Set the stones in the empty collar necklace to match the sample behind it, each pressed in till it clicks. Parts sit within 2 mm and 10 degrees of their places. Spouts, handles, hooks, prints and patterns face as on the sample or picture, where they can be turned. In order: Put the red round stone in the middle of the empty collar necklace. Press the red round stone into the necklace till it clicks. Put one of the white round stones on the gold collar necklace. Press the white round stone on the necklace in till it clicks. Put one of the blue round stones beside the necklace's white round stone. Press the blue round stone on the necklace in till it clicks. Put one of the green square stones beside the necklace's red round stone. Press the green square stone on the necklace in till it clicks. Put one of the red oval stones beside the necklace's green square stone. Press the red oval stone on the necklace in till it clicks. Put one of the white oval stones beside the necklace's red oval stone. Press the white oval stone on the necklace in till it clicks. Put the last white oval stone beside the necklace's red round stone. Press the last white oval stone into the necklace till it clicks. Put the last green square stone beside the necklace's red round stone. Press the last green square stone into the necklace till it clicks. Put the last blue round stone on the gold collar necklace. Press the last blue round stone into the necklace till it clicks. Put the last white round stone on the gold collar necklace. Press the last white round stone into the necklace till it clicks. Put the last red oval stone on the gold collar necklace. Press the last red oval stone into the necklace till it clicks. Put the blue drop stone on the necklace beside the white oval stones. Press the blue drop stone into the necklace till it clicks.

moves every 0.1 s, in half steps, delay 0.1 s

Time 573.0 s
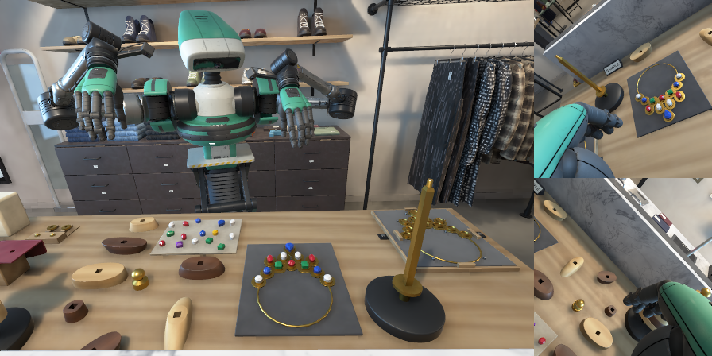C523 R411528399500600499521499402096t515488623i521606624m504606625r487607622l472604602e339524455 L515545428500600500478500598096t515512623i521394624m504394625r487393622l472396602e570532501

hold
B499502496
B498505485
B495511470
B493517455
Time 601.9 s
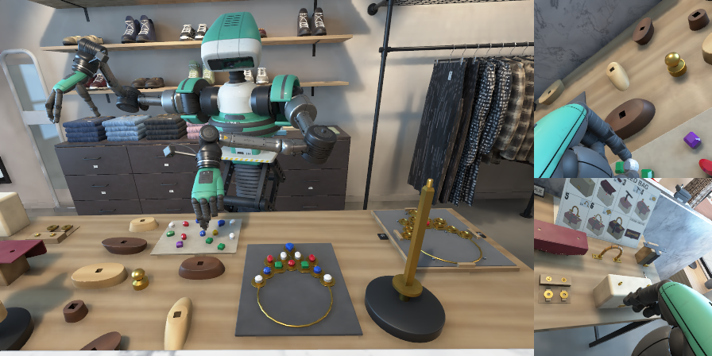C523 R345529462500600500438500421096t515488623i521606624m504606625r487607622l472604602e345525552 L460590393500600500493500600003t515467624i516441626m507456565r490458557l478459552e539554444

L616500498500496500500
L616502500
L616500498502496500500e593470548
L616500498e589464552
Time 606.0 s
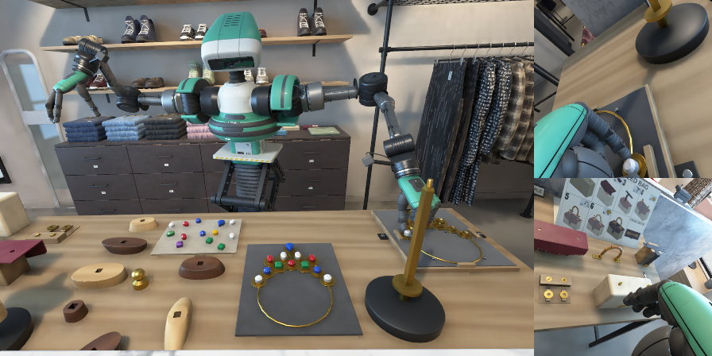C523 R345529462500600500438500421096t515488623i521606624m504606625r487607622l472604602e345525552 L589599391500600500478500598007t515470625i515438626m507456565r490458557l478459552e594519494

Lt500501500m500500501
Lt500499500m500500502r500500502l501502503
Li500501500m500502504r500503504
Lm500500507r500502506l501502504
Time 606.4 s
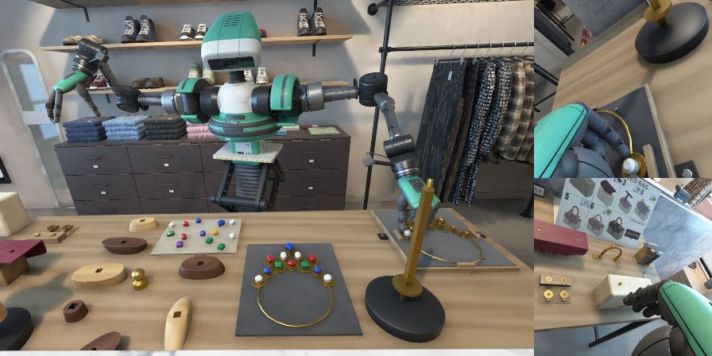C523 R345529462500600500438500421096t515488623i521606624m504606625r487607622l472604602e345525552 L589599391500600500478500598011t515471625i515434626m507456566r490458558l479460553e594519494

Lr500500504l500501505
Li500501499m499499504r500500504
Lm499500502l500500503
L500498500m500500502r500500502
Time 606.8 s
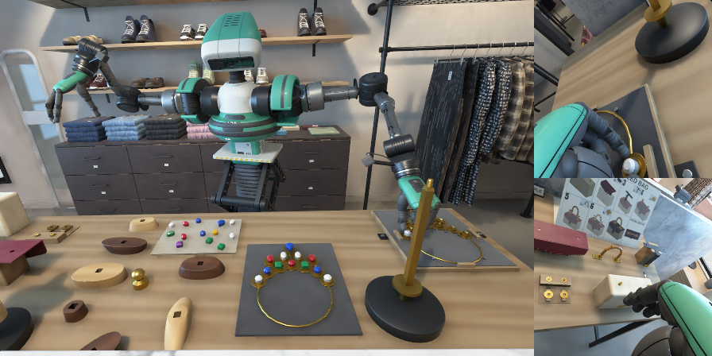C523 R345529462500600500438500421096t515488623i521606624m504606625r487607622l472604602e345525552 L589599391500600500478500598010t515471625i515436625m506456572r490460564l478461558e594519494

L500490500
L500482500t500497500i500502500m500500501r500500501
L498480500t500495500i500504500
L498484500t500495500
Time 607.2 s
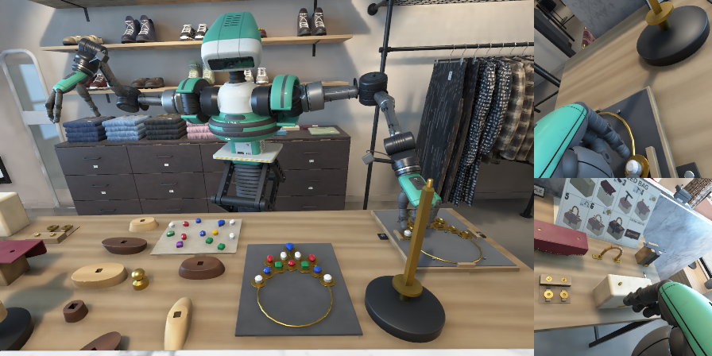C523 R345529462500600500438500421096t515488623i521606624m504606625r487607622l472604602e345525552 L589597391500600500479500598008t515470625i515436625m506457574r490460566l479461559e594519494

Lt500495500i500504500
Lt500496500i500504500
Lt500497500i501504500
Lt500496499i500503499
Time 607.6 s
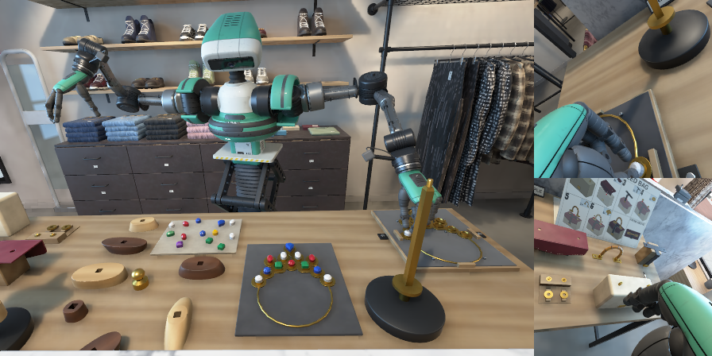C523 R345529462500600500438500421096t515488623i521606624m504606625r487607622l472604602e345525552 L588596391500600500478500598000t515464625i516441625m506457574r490460566l479461559e594518495

L500508500t501491497i502508497m500500498r500500498l500499498
L500516500t500498500i500501500m500499500r499500500l501500500
L502520502500498500500t500496498i500504499m500500499r500500499l500500499
L504522504t501493498i501507498m500500497r500500497l500500498
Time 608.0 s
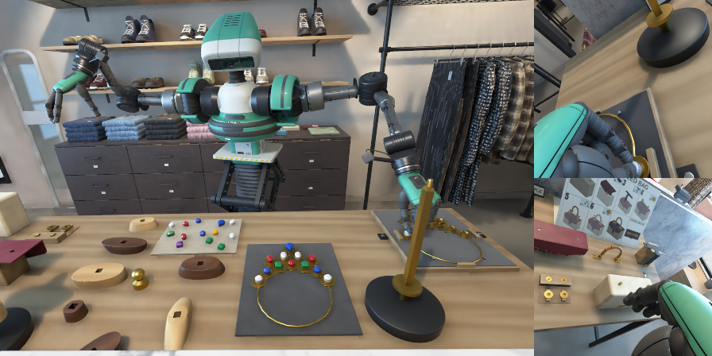C523 R345529462500600500438500421096t515488623i521606624m504606625r487607622l472604602e345525552 L588597391500600499478501598000t515459623i517445624m506456573r490460565l479461559e594519494

L506530503502498500500t501491497i502510497r500500497l501500497
L508534503502498500500t500497500i501504499m500500497r500500497
L506538501m500500497r500500497l501499498
L506538499m500500497l500499498
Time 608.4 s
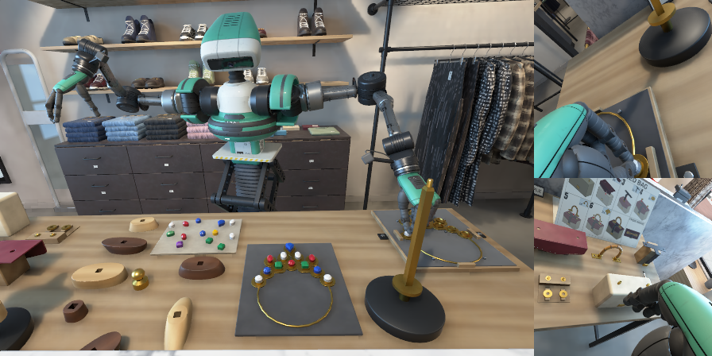C523 R345529463500600499438499421096t515488623i521606624m504606625r487607622l472604602e345525552 L588598392500600498477502597000t516457623i517445625m506456570r490460562l479461556e594519494

L504538500m500500497r500499498
Lt500499500i500503499m500500497r500499498l500499498
L504538502t500501500
L504538504i500502499m500500499r499499499
L506538501m500500501
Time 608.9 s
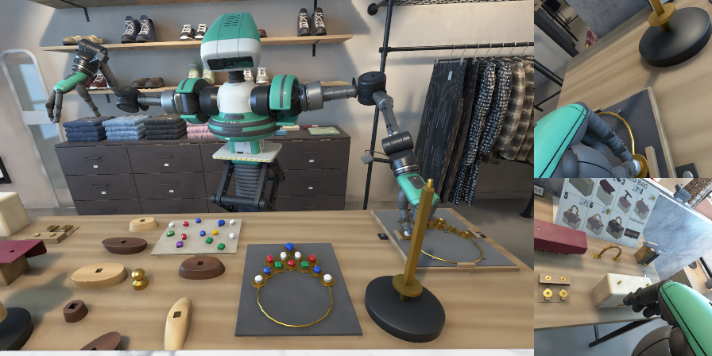C523 R345529463500600499438500421096t515488623i521606624m504606625r487607622l472604602e345525552 L588598392500600498477502597000t516457622i516445625m506456566r490459559l479459553e594519494

Lt500499500i500505498l500500501
hold
Lr500500501
Ll501501501
Lm500500501
L506536501r500500501
L506528501
L506516501
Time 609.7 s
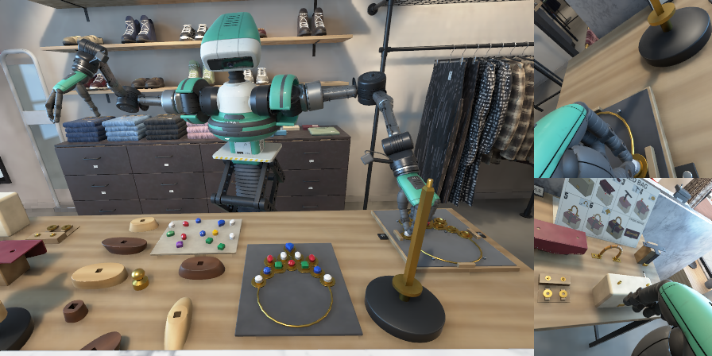C523 R345529463500600499438499421096t515488623i521606624m504606625r487607622l472604602e345525552 L588598392500600498477502597000t515457622i516444625m506456567r490459560l479460554e594519494

L506494501
L504472502
L498460500t500503501i500501500m500500502r500500501l500500501
L486460503500502500500t500509501i499493501r500500502l500501503
